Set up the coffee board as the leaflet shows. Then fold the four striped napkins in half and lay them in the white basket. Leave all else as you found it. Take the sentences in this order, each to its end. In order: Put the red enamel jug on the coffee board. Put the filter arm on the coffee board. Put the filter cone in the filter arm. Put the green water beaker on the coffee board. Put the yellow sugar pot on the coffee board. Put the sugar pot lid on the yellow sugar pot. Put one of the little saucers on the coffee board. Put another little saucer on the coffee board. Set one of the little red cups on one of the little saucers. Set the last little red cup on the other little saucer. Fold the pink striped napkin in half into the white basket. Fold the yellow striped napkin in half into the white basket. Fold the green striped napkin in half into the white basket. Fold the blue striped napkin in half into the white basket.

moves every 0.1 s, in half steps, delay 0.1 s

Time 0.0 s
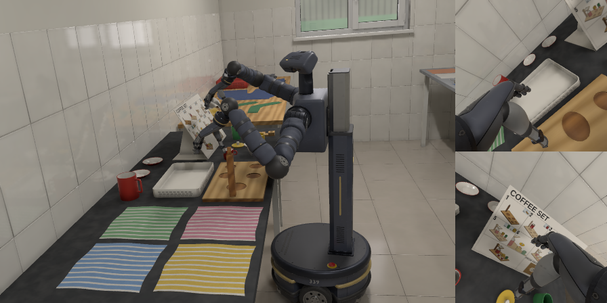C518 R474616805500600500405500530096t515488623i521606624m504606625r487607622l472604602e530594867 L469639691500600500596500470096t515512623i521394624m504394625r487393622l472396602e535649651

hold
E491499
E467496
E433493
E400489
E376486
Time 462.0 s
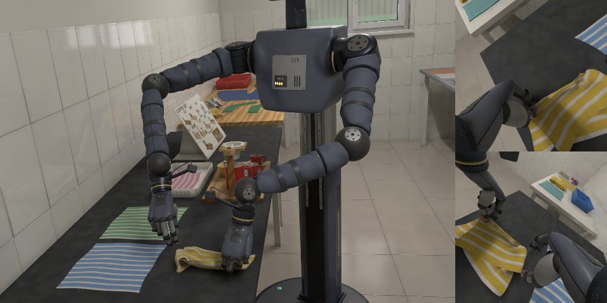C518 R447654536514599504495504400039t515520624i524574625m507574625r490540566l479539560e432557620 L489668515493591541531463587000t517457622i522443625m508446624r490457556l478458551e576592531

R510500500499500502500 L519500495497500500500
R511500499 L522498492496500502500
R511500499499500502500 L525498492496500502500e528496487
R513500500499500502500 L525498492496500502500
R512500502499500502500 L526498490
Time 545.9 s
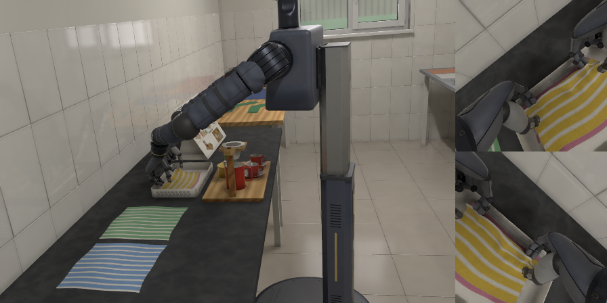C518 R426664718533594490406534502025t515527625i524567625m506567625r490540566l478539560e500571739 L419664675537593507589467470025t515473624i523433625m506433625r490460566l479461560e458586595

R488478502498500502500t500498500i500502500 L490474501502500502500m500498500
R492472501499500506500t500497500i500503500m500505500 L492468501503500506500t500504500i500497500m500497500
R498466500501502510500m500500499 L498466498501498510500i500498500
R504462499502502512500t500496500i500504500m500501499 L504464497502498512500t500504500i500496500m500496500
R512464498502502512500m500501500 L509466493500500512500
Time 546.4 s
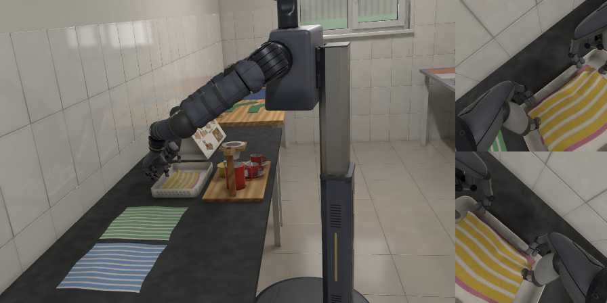C518 R423657718530595490405530503034t515523624i524571625m506573625r490540566l478539560e500566742 L416657675533594508591471470034t515478624i523429625m506429625r490460566l479461560e456584592

R518468496502504512500t500496500i500504500m500503500 L513468490498502514500t500504500i500496500m500496500
R522470495502504512500t500497500 L514470488496502515500
R523470495502504512500t500496500i500503500m500503500 L514472488496502513500t500504500i500497500m500497500
R523472495502504512500i500503500m500503500e518472530 L514474488498502512500
R522476495501504510500t500497500i500503500m500503500 L515476490498502512500t501503500i500497500m500497500
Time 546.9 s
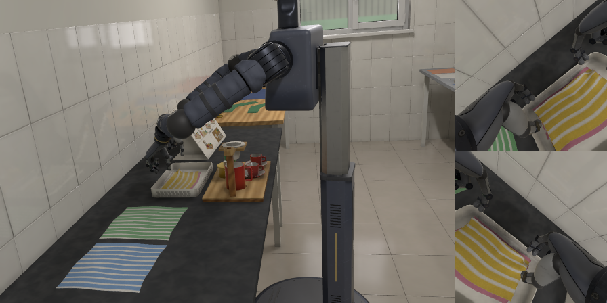C518 R427649718518598491402519506043t515518624i524576625m506576625r490540566l478539560e506558752 L419649672521598506594482470044t514483624i523424625m507424625r490460566l479461560e455582585

R518480496501504508500 L513478490497502510500
R514482498501504508500t500498500 L509482493497502506500
R510488499i500501500m500501500 L505490495497502505500t500501500
R506492499500502502500 L504494497
hold
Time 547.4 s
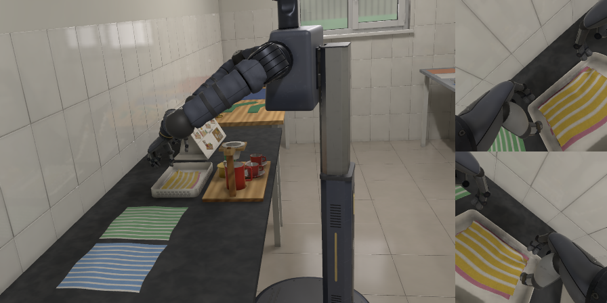C518 R431643717510599492401511510050t515515624i524579625m506579625r490540566l478539560e510554757 L421643670512599503594489468049t515486624i523421625m507421625r490460566l479461560e455581581

hold
hold
B500500503
B500500514
B500500529
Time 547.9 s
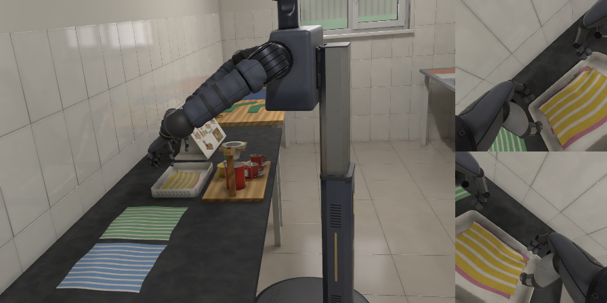C518 R431643716510599492401511510050t515515624i524579625m506579625r490540566l478539560e510554757 L421643669512599503594489469050t515486624i523421625m507421625r490460566l479461560e455581581

R499500496 L499500496 B500500545
L499500492 B500500557
R498498494 B500500567
B500500572
R500498498500498502500 B500500574
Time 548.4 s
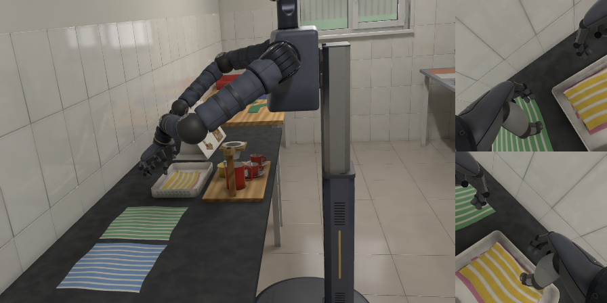C518 R418643689511599494401511490050t515515624i524579625m506579625r490540566l478539560e490554747 L418643641512599505599489488050t515486624i523421625m507421625r490460566l479461560e466580563

B500500572
R502500500500500500500 B500500567
B500500559
B500500547
B500500533
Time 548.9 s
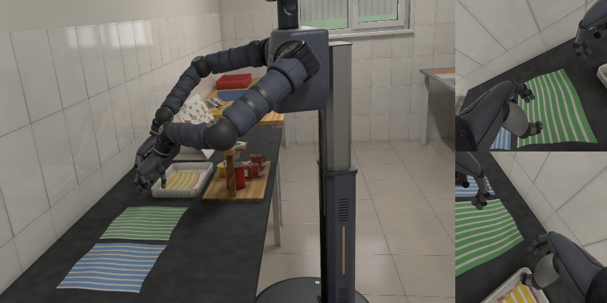C518 R410643652512599497407511466050t515515624i524579625m506579625r490540566l478539560e465554725 L422643605510599508599489512050t515486624i523421625m507421625r490460566l479461560e488580541

R501500504 L501500504499500502500 B500500518
R500500506
R500500506 L498500506
L499498504
hold
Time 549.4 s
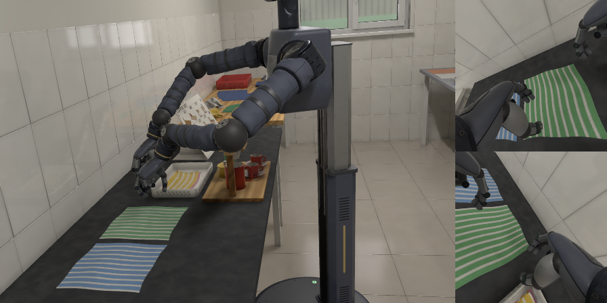C518 R410643646512599498408510462050t515514624i524579625m506579625r490540566l478539560e460554719 L423643600509599509598490517050t515486624i523421625m507421625r490460566l479461560e495581537

hold
hold
hold
L500500500
hold
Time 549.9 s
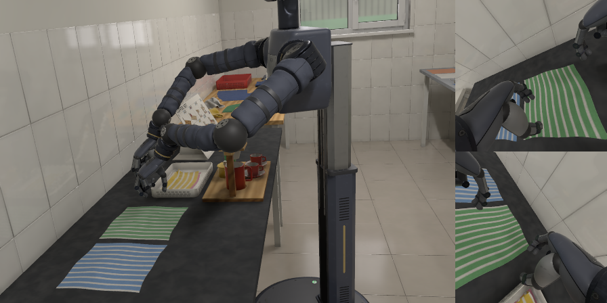C518 R410643646512599498408510462050t515514624i524579625m506579625r490540566l478539560e460554719 L423643599509599509598490516050t515486624i523421625m507421625r490460566l479461560e494581537

hold
hold
R500510500e500510500 L500510500e500510500
R500526500e500526500 L500526500e500526500
R500540500e500540500 L502540501e500540500
R500540500e500542500 L500540500e500542500
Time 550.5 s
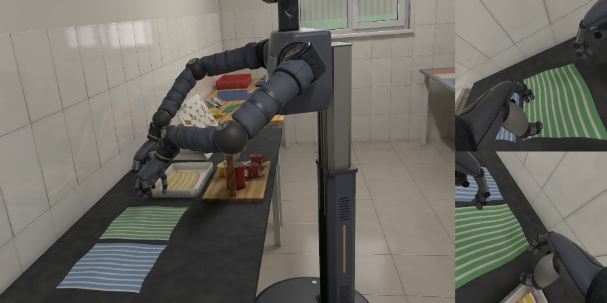C518 R410646646512599498408510462050t515514624i524579625m506579625r490540566l478539560e460557719 L423646599509599509598490517050t515486624i523421625m507421625r490460566l479461560e494583537

R500532500e500532500 L500532500e500534500
Re500516500 L500514500e498516499
hold
hold
hold
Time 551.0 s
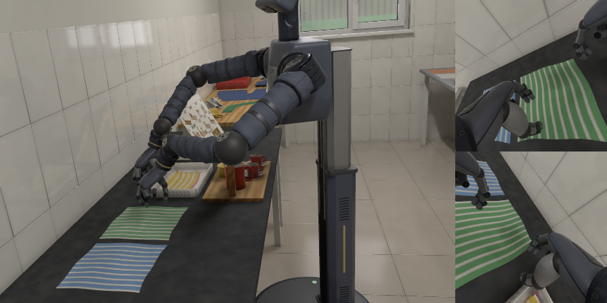C518 R410652646512599498408510462050t515514624i524579625m506579625r490540566l478539560e460563719 L423652599509599509598490516050t515486624i523421625m507421625r490460566l479461560e494590537

R500502500 L500502500
hold
R501502498500502500500 L498502499500502500500
R503502497t500499500i500501500 L497500497499504502500i500499500m500499500
R505502493501506503500 L493502491499506502500
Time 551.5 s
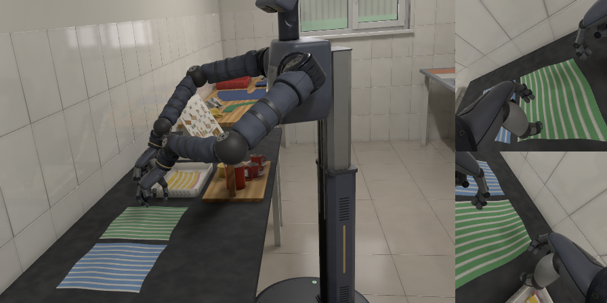C518 R410652646512599497408510462050t515514624i524579625m506579625r490540566l478539560e460564719 L423653599509599508598490516050t515486624i523421625m507421625r490460566l479461560e494590537

R507502488501508503500m500501500 L490502486499510502500t500501500i500498500m500499500
R508504484501512503500 L485504482499514504500
R509506482502514505500t501498500i500501500m500502500 L484506479499516504500t500502500m500499500
R509508480502516505500 L480508478497518503500
R510508478502518505500t500498500i500502500m500502500 L479506475496520505500t500502500i500499500m500498500
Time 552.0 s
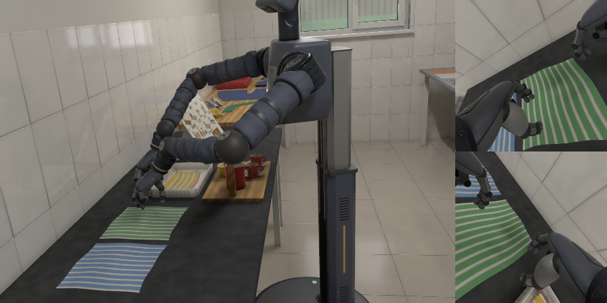C518 R411653642510600498405508470052t515513624i524580625m506581625r490540566l478539560e460566717 L420654596507600507600492506052t515487624i523419625m507420625r490460566l479461560e495589535

R510506478502518505500 L479506475498520506500
R510506478502518505500t500498500i500502500 L480506473498520506500t500502500i500498500m500498500
R511506476502518505500t500499500m500501500 L478506473498520506500
R513508477502518505500t500499500m500501500 L477506475498520506500i500498500
R512508479502516505500t500499500i500501500m500501500 L480508478498518506500t500501500m500499500
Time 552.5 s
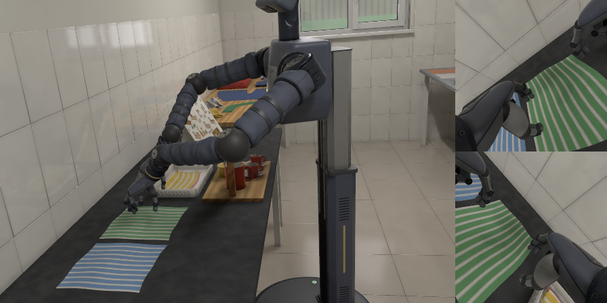C518 R414655637505600499401504487057t515511625i524583625m506582625r490540566l478539560e459571710 L414655589504600503599497488057t515489624i524418625m507417625r490460566l479461560e496586533

R509506482502514505500m500501500 L482506479496518505500
R508504484500512504500t500499500e497506473 L485504482497516503500
R507504486500512504500 L487504484499512504500
R505504491501508503500 L492504488499508502500
R504504495502504501500 L495502492499504502500
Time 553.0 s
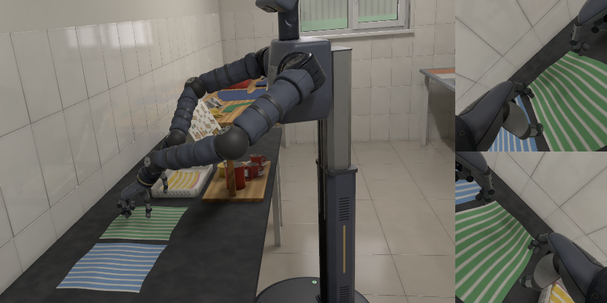C518 R416657632500600500400500500059t515510625i524583625m506584625r490540566l478539560e458574703 L409657583500600500596500473058t515490624i524416625m507416625r490460566l479461560e495585532

R501500498500502500500
L500500500500502500500
hold
L500500500500500500500
E499499
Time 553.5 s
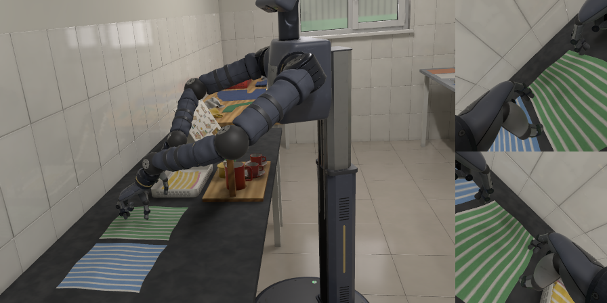C518 R417657631500600500400500502059t515510625i524583625m506584625r490540566l478539560e458574702 L409657582500600500595500470059t515490624i524416625m507416625r490460566l479461560e495584532

E488494
E471487
E459482
E465485
hold
hold
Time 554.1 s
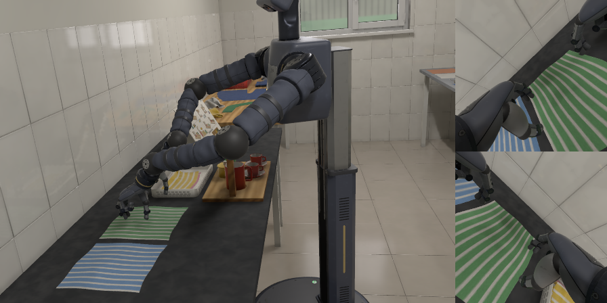C518 R417657631500600500400500502059t515510625i524583625m506584625r490540566l478539560e458574702 L409657582500600500595500470059t515490624i524416625m507416625r490460566l479461560e495584532

hold
hold
R500500500
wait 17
R498502500 L498502500
R496506501 L498506502
R494512501 L493512503
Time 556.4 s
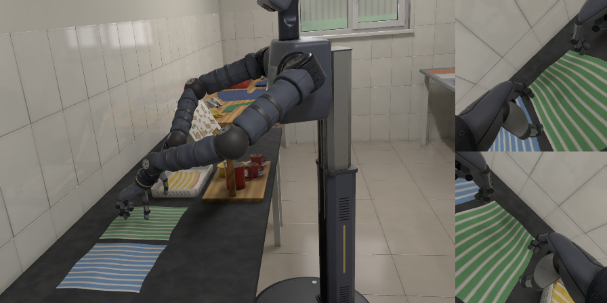C518 R416658631500600500400500502059t515510625i524583625m506584625r490540566l478539560e459575702 L408658582500600500595500470059t515490624i524416625m507416625r490460566l479461560e495585532

R491516502 L491516504
R489520504 L487520504
R487524506 L485524503
R485528503 L485526503
R483528503t500501500 L485526505
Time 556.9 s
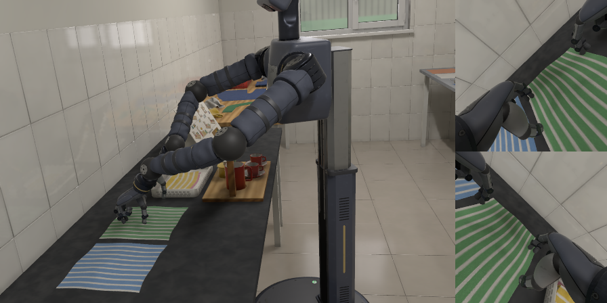C518 R414662632500600500400500502059t515510625i524583625m506584625r490540566l478539560e459577701 L406662583500600500595500470059t515490624i524416625m507416625r490460566l479461560e493587536

R487528502 L487528504
R491526502 L491528502
R496524501 L496526501
R500520502e500506490 L498520500
R502514500 L500514500e497500506
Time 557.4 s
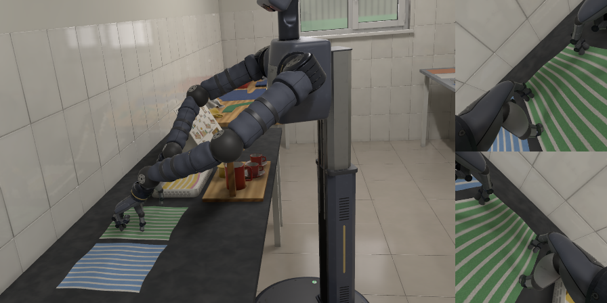C518 R411669633500600500400500502058t515510625i524583625m506584625r490540566l478539560e461581698 L403669584500600500595500470059t515490624i524416625m507416625r490460566l479461560e491590542

R500508500 L500510500
hold
R500502500
hold
hold
